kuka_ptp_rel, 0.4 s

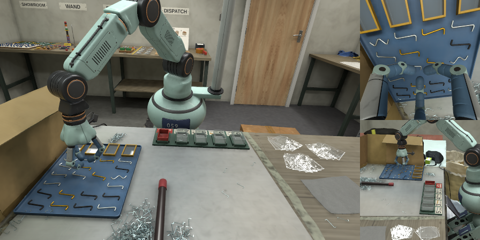R joints 29 37 82 7 52 -83, 479 -277 51, -2 1 -100, 64 77 0, 18, tips 0 -17 133, 14 8 132, -15 8 133. Torso joints 168. Base. Camera 1017 14 488, -89 1 -45, -1 100 4

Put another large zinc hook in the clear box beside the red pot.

PTP_REL {A1 0.68, A2 2.89, A3 -4.51, A4 0.16, A5 1.72, A6 4.26}
GRIP(18.2)
